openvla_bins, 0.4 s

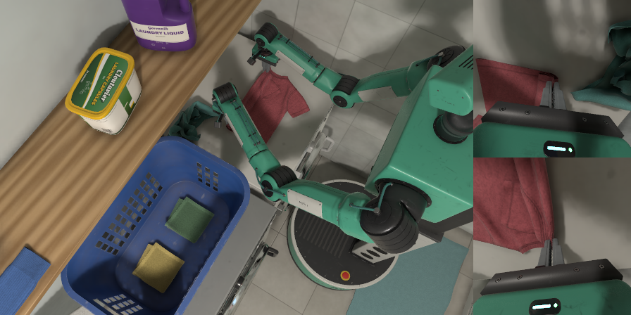R 128 -383 1611, 7 39 92, -85 -45 26, 4. L -29 -144 1519, 6 38 92, -86 -45 24, 3. Base. Camera 1403, -2 -36 -93

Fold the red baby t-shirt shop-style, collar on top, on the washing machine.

114 123 140 116 144 122 14 114 123 141 118 146 121 4 128 128 128
